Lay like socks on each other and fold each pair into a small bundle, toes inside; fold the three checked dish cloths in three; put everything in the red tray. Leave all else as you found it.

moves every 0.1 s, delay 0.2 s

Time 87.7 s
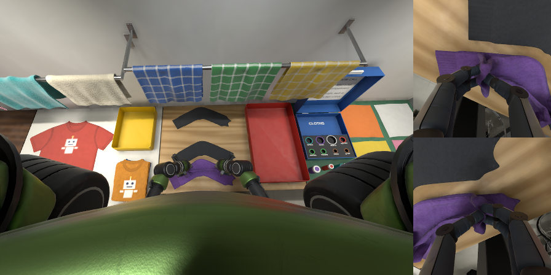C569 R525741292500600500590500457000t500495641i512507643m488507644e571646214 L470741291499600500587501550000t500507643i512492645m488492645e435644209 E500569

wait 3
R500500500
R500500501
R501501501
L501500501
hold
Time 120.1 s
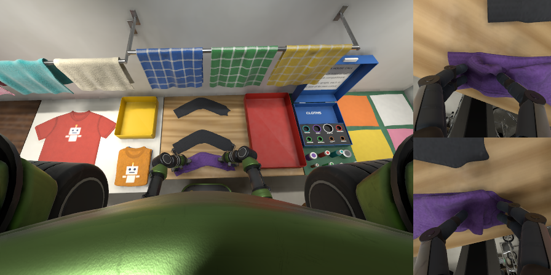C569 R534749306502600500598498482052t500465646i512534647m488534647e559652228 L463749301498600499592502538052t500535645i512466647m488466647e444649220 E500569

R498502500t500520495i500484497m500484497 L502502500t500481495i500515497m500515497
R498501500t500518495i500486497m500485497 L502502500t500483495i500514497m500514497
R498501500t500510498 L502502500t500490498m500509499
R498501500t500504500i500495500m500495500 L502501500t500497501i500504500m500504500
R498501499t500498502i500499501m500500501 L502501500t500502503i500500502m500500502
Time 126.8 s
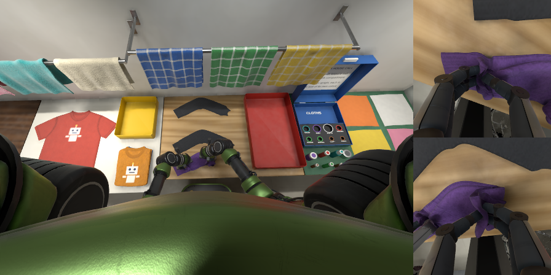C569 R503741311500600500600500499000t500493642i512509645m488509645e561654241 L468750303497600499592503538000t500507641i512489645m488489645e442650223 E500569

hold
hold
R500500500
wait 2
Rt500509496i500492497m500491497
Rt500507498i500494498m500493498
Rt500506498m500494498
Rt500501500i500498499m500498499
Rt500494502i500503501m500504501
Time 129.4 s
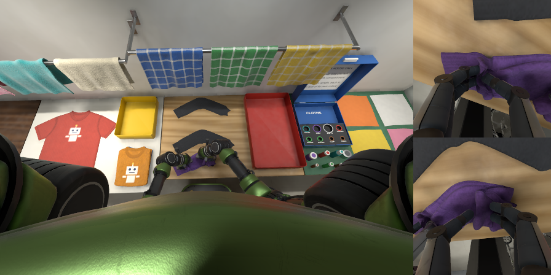C569 R500742311501600500600499499028t500477645i512522646m488522646e560654244 L468750303497600499592503538000t500507641i512489645m488489645e442650223 E500569

hold
R499497500
hold
hold
hold
hold
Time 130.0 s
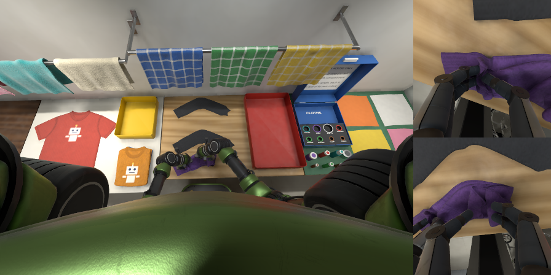C569 R499739311501600500600499499031t500475645i512524646m488524647e560654243 L468750303497600499592503538000t500507641i512489645m488489645e442650223 E500569

hold
R506500500500500504500m500499500
R511500499500500507500t500505499i500496499m500496499
R516500499500500510500t500503500i500497500m500497500
R516499498500500511500t500503500i500498500
R517499499500500511500t500508498i500494499m500494499
R516499498500500511500t500504500i500496500m500496500
R516500499500500511500t500503501m500496501
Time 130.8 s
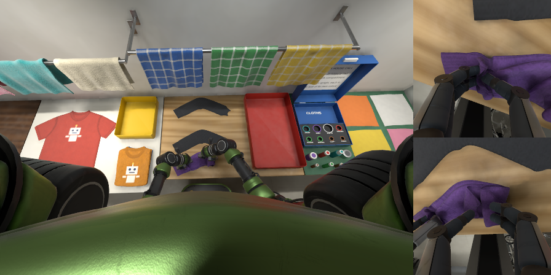C569 R503739311491600500600509499026t500478645i512521646m488521646e561653239 L468750303497600499592503538000t500507641i512489645m488489645e442650223 E500569

R515501499501500511500t500498501i500501501m500500501
R510505499t500506498i500495499m500495498
R505509499t500502499i500499500m500498499
R500513500t500507498i500495498m500494498
R498513500t500497502i500501501m500502501
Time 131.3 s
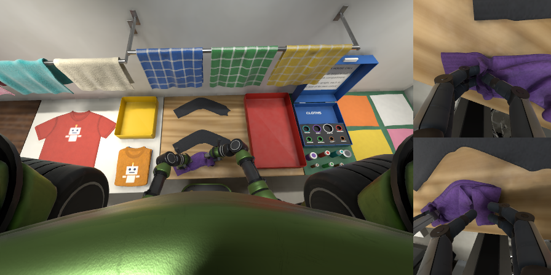C569 R510739311475597500597525500017t500483645i512518646m488516646e560653235 L468750303497600499592503538000t500507641i512489645m488489645e442650223 E500569

R494509500t500502500i500497500m500498500
R489504500t500496501i500501501m500503501
R486501500t500497501
R485500501t500497501
R485500501
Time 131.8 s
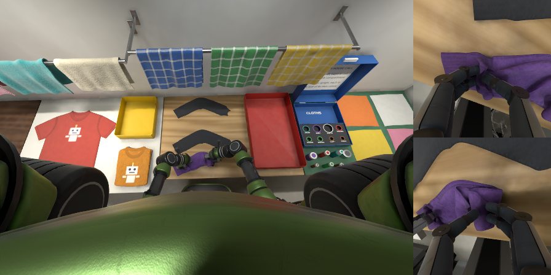C569 R508743311474597500597526500011t500486644i512515646m488514646e559653237 L468750303497600499592503538000t500507641i512489645m488489645e442650223 E500569

R485500501
R486500500
R487500500
R487499501
R487499501500500501500
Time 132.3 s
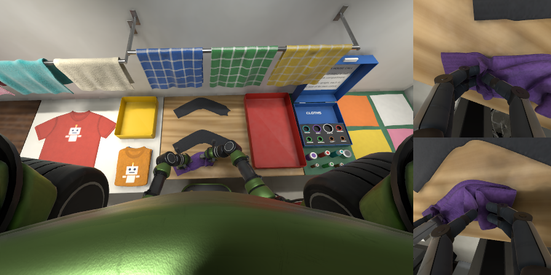C569 R502744311475597500597525500015t500483645i512515646m488516646e560653240 L468750303497600499592503538000t500507641i512489645m488489645e442650223 E500569

R487499501
R488500500
R492500501
hold
R499500500
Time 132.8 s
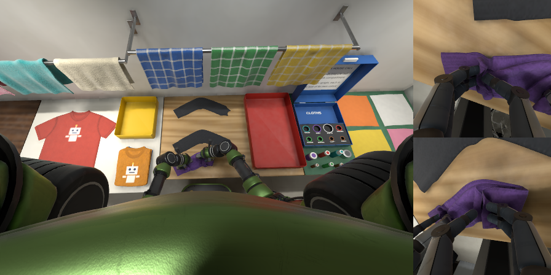C569 R496743311474597500597526500015t500483645i512516646m488516646e560654242 L468750303497600499592503538000t500507641i512489645m488489645e442650223 E500569

hold
hold
R500492500t500499500i500501500m500501500
R500483500t500498500i500502500m500502500
R500477500
R503477499t500496500i500504500m500504500
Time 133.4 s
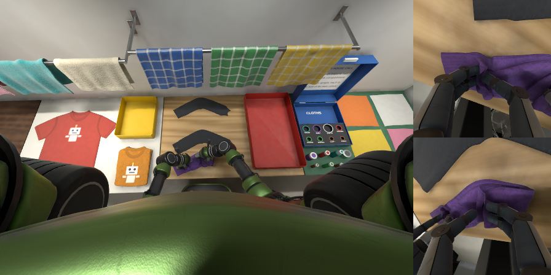C569 R495742311474597500597526500016t500483645i512516646m488516646e559654242 L468750303497600499592503538000t500507641i512489645m488489645e442650223 E500569

R514482500500500499500
R526488501500500498500t500496500i500505500m500504500
R536492501500500496500t500496500i500504500m500504500
R539494501500500496500t500496500i500504500m500504500
R540494501499500496500t500495500i500505500m500505500
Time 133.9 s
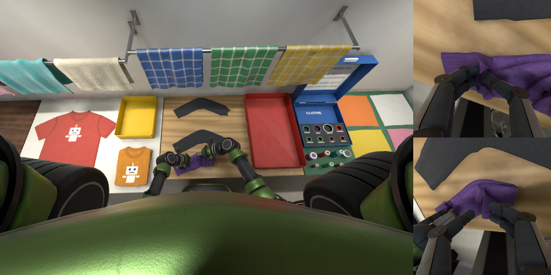C569 R500734312475597501597525500026t500478645i512521646m488521646e561653237 L468750303497600499592503538000t500507641i512489645m488489645e442650223 E500569

R539494501499500496500
R539494502500500496500t500495500i500505500m500505500
R539494501500500496500i500504500m500504500
R540494501500500496500t500495500i500505500m500505500
R539494501500500496500i500504500m500504500
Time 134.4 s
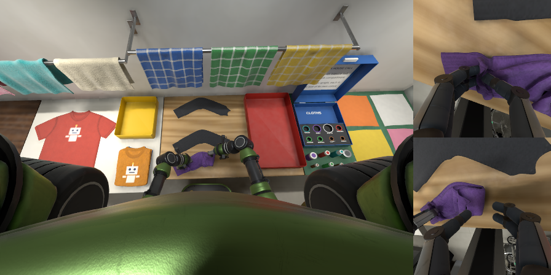C569 R517731312480598500598520500038t500471646i512527646m488527646e559652232 L468750303497600499592503538000t500507641i512489645m488489645e442650223 E500569

R539494502500500496500t500495500i500505500m500505500
R537495501500500496500i500504500m500504500
R526496501
R513498500
hold
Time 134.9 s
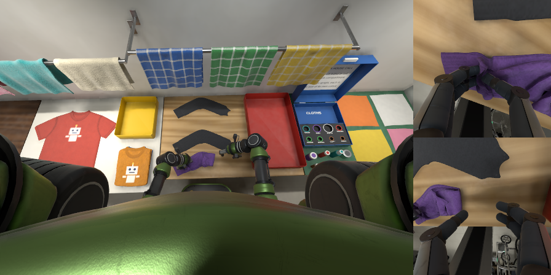C569 R534729313485599500599515499051t500466646i512533646m488533646e555652230 L468750303497600499592503538000t500507641i512489645m488489645e442650223 E500569

hold
R500500500
L500499500
L501495501
L502491501
L503487502m500510496
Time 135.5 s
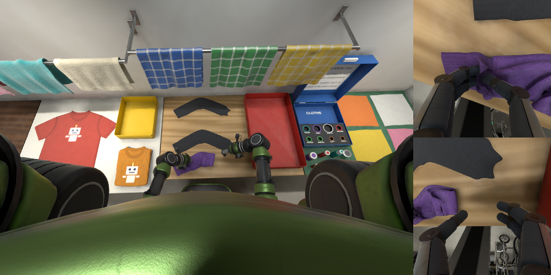C569 R536729313486599500599514499052t500465646i512534646m488534646e555652230 L468750303497600499592503538000t500507642i512490645m488489645e442650223 E500569

L504484501
L507483502500502499500
L509483503500504499500
L511483504501506499500
L512483505501507499500
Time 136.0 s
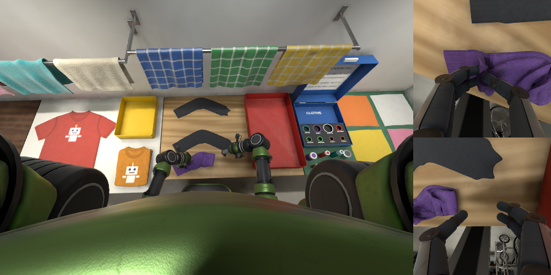C569 R536729313486599500599514499052t500465646i512534646m488534646e555652230 L470744303498600499593503537000t500507642i512490645m488490644e441650221 E500569

L512483504501507498500
L512483505500507498500t500489495
L514486504500507498500
L517489505500507499500
L519492505500507500500m500510496
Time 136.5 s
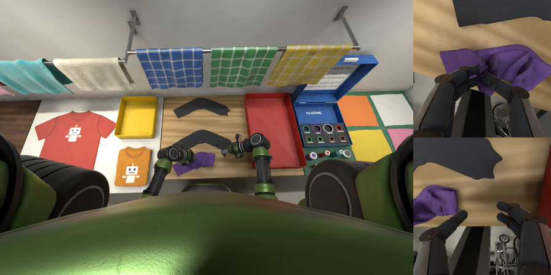C569 R536729312486599500599514499052t500465646i512534646m488534646e555652230 L475736305500600500596500528000t500507642i512490645m488490644e440650222 E500569

L519492506500507500500
L519493506500508500500
L518493505500508500500
L513495503
hold
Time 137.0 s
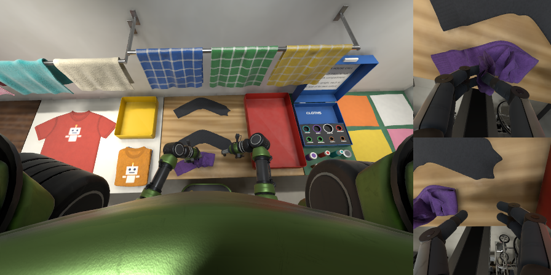C569 R536729312486599500599514499052t500465646i512534646m488534646e555652230 L483733308500600500599500517000t500507642i512490645m488491645e438651227 E500569

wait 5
L500500499
hold
hold
L506501500500502500500
L512503502500504500500
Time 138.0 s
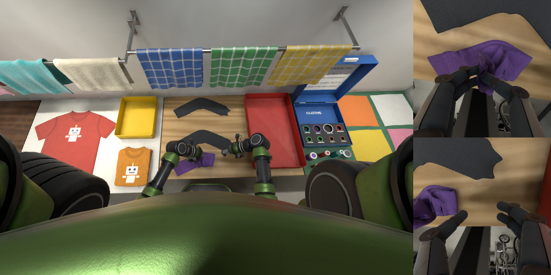C569 R536729312486599500599514499052t500465646i512534646m488534646e555652230 L485732308500600500599500514000t500507642i512490645m488491645e438651229 E500569

L518504503500506500500
L519504504500506500500
L519504503500506499500
L518504503500506499500
L517506502500505499500
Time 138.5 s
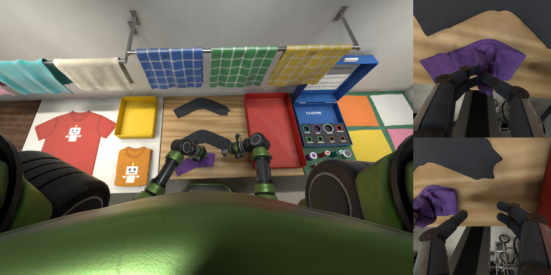C569 R536729312486599500599514499052t500465646i512534646m488534646e555652230 L491734309500600500600500507000t500507642i512490645m488491645e438652233 E500569

L515509502500505500500
L514511502500504500500
L513511502500504500500
L513511502501504500500
L512511501500504500500
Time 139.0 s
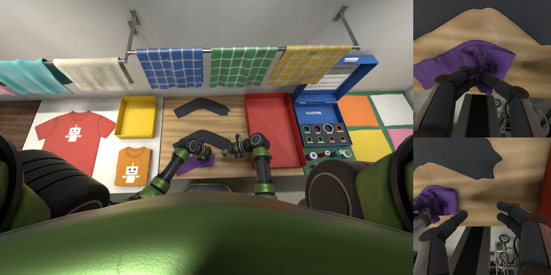C569 R536729312486599500599514499052t500465646i512534646m488534646e555652230 L498737311500600500600500500000t500507642i512490645m488491645e440653239 E500569

hold
L504503500
hold
hold
hold
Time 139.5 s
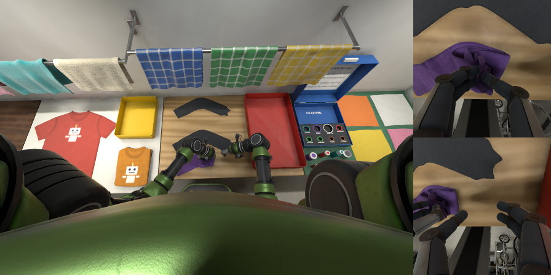C569 R536729312486599500599514499052t500465646i512534646m488534646e554652229 L501741311500600500600500496000t500507642i512490645m488491644e442654243 E500569

L501500499
hold
L502500499t500494498i500508498m500506498
L502500500t500504502i500499500m500498501
L503500500t500511503i500493501m500492502
Lt500512503
L503500499t500514502i500489501m500489501
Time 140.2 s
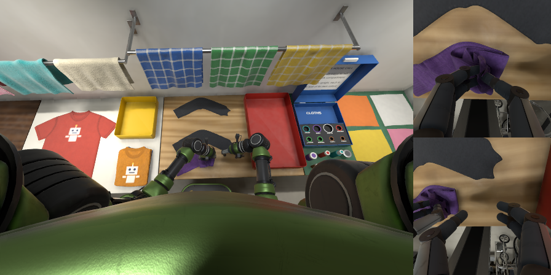C569 R536729312486599500599514499052t500465646i512534646m488534646e555652230 L502741311500600500600500496000t500508642i512490646m488490645e442654244 E500569

L503500499t500506501i500495501m500495501
L507500499t500504500i500495500m500495500
L511500499t500502500i500497500m500497500
L514499499
L514498499t500502500i500498500m500498500
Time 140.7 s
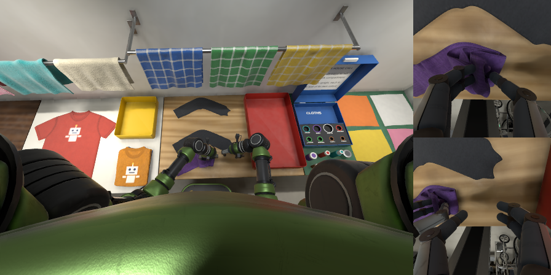C569 R536729312486599500599514499052t500465646i512534646m488534646e555652230 L504741312500600500600500496025t500522645i512480647m488480647e443654245 E500569

L510493499
L505489499t500502500i500498500m500498500
L501485498
L499484498
hold
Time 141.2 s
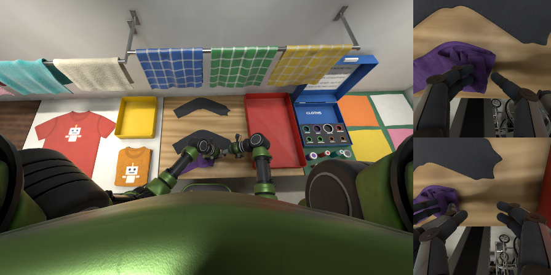C569 R536729312486599500599514499052t500465646i512534646m488534646e554652229 L509739311500600500600500496031t500525645i512477646m488477647e444654246 E500569

L500494499
Rt500499500 L500498499
hold
hold
hold
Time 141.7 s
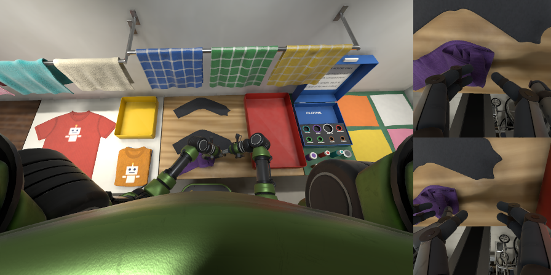C569 R536729312486599500599514499052t500465645i512534646m488534646e554652230 L509735311500600500600500496032t500525645i512476647m488476647e443654245 E500569

hold
R503500499 L489498498501497500500t500503500i500498500m500498500
R507500500t500498500 L479496497501494500500t500505500i500496500m500496500
R510500500t500499500 L470495495500492500500t500504500i500497500m500497500
R510499500 L468494495500491500500t500503500i500496500m500496500
R510499500 L467494495500491500500
R510499501t500501500 L467494496501491500500t500503500i500497500m500497500
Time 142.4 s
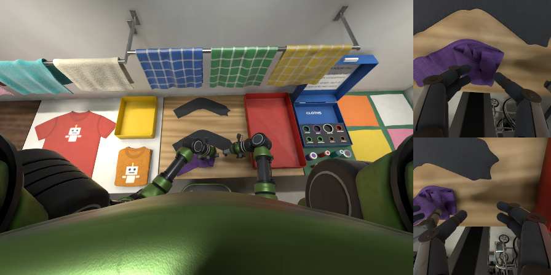C569 R539729313486599500599514499053t500464645i512534646m488534646e554652230 L502734310500600500600500502040t500529646i512473647m488473647e440653241 E500569

R511500500 L467494496501491500500t500502500
R511500500 L468495495500491500500t500502500i500498500m500498500
R508500500 L467501492500490501500i500498500m500498500
R506500500 L465506489500490502500t500502500i500498500m500498500
R504500500 L464511487500490502500
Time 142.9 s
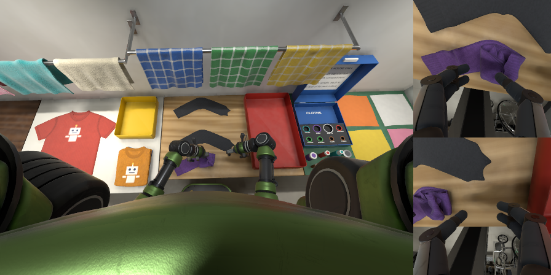C569 R543729313486599500599514499052t500465645i512534646m488534646e553652231 L488731309501600500599499516046t500532645i512469647m488469647e438652231 E500569

R503500500 L464512486500489502500t500502500i500498500m500498500
R503499500 L464513486500489502500
R503499500 L464513486500489502500t500502500i500498500m500498500
R504499500 L464512486500489502500
R504500500 L467511487499490502500
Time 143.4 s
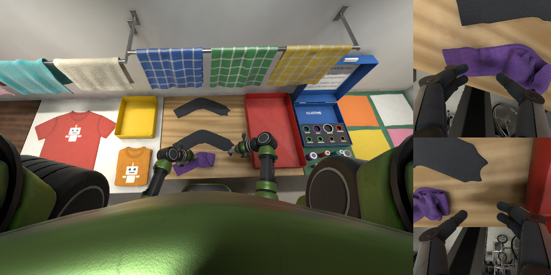C569 R545729313486599500599514499052t500465645i512534646m488534646e553652232 L472736304499600500595501532050t500534645i512467647m488467647e439649220 E500569

L477508491499493501500
hold
L497501498500499501500
hold
L500500499
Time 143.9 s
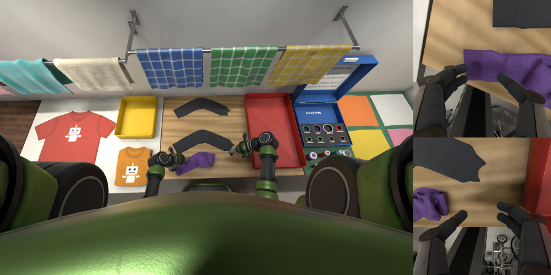C569 R546729314486599500599514499052t500465645i512534646m488534646e552653233 L461740300498600499591503542052t500535645i512466647m488466647e445648215 E500569

L500501499
L500505499
L500510499
L500514498500499500500
L500516498
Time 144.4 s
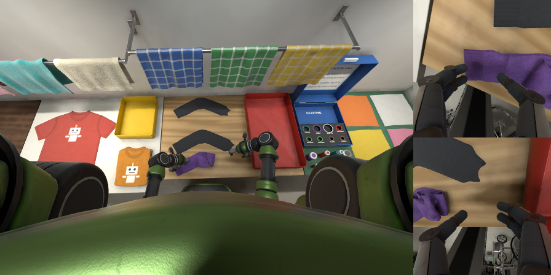C569 R546729314486599500599514499052t500465645i512534646m488534646e552653233 L461741300497600499591504542052t500535645i512466647m488466647e445648215 E500569

L500517498
L500515498
L501510499500499500500
L501505499
hold
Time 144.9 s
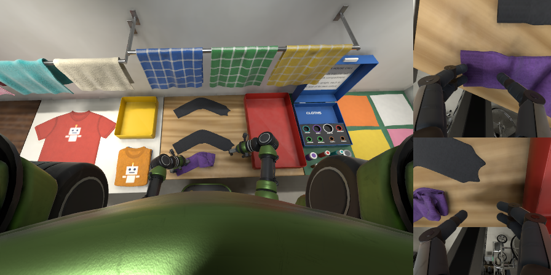C569 R546729314486599500599514499052t500465645i512534646m488534646e552653233 L461748299497600499590504543052t500535645i512466647m488466647e445648217 E500569

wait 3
L499501499
L499502499
L500503499
L500503500
L500503500
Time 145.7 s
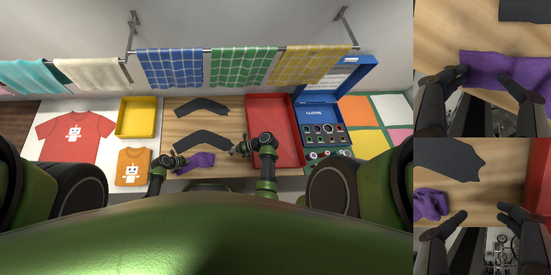C569 R546729314486599500599514499052t500465645i512534646m488534646e552653233 L461749299497600498590504544052t500535645i512466647m488466647e445649218 E500569

hold
L500503499
hold
L499502499
L499502499
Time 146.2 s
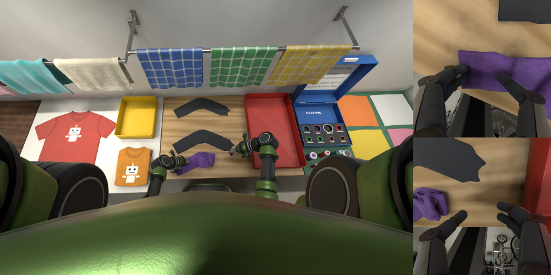C569 R546729314486599500599514499052t500465645i512534646m488534646e552653233 L462750299497600499590503543051t500534645i512466647m488466647e445649219 E500569

Lt500502501
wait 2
L500502499500500501500t500497500i500503500m500503500
L501502500t500491498i500507499m500507499
Lt500484497i500512498m500512498
L502502500t500480494i500516496m500516496
L502502500t500483495i500514497m500515497
L502501501t500491499i500509499m500509499
L502501501t500499502i500503501m500503501
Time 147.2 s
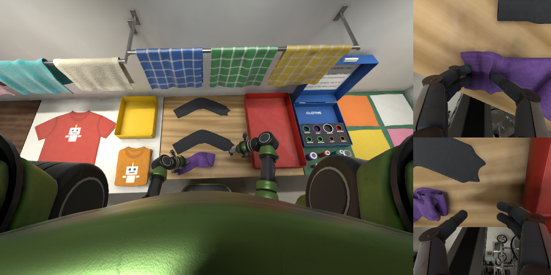C569 R546729314486599500599514499052t500465645i512534646m488534646e552653233 L462750299497600499590503543027t500521642i512477645m488477645e444649218 E500569

L502502501t500503503
L502503501i500499501m500499501
L502503500t500506503i500497502m500497502
L502503500t500508503i500496502m500495502
L503503501t500509503i500495502m500495502
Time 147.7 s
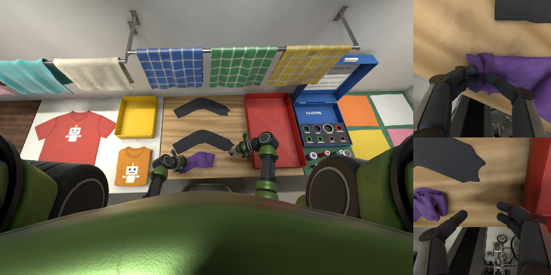C569 R546729314486599500599514499052t500465645i512534646m488534646e552653233 L463750300496600499590504543012t500513642i512484644m488484644e444649220 E500569

L502503501t500504502i500498501m500498501
L502502501t500498500i500502500m500503500
L502502500t500492498i500508498m500508498
L503502500t500486495i500513496m500513496
L503502500t500487495i500512496m500512496
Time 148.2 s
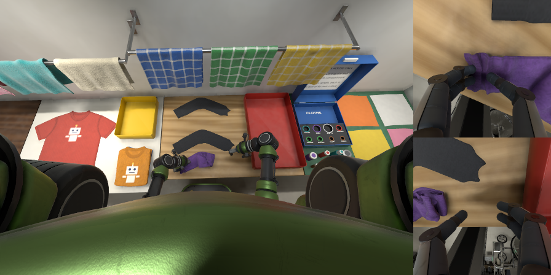C569 R546729314486599500599514499052t500465645i512534646m488534646e552653233 L464750300496600499590504543018t500516643i512481646m488481645e443649220 E500569

L502501501t500490496i500510497m500509497
L502501501t500493497m500507498
L502502501t500493497i500507498m500507498
L503502501t500492497i500507498
Lm500508498
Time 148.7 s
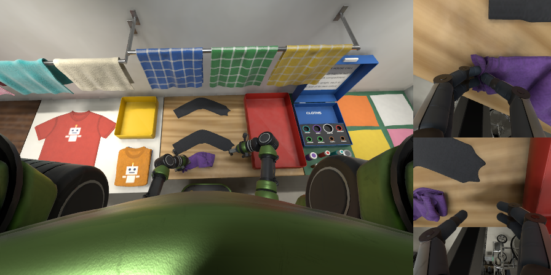C569 R546729314486599500599514499052t500465645i512534646m488534646e552653233 L465751300496600499590504543000t500506640i512491643m488491643e443649220 E500569

L502502501i500508498
L502502501
Lt500491496
L502502500i500509497m500509497
hold
